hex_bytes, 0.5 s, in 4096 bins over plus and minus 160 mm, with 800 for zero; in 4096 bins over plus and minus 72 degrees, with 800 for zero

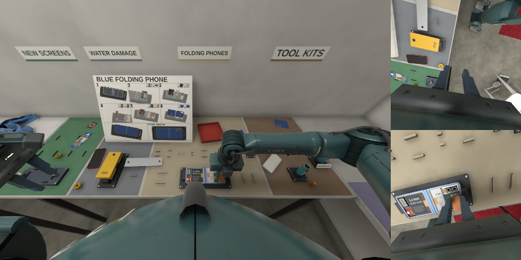R 106 505 239, -1 100 2, 100 1 0, 20. L -388 326 141, 1 100 0, -1 0 -100, 32. Base. Head 0 46. Camera 1357, 0 72 69, 100 0 0

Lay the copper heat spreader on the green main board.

80280484E800800800DF6800800800800800800B62800800800800800
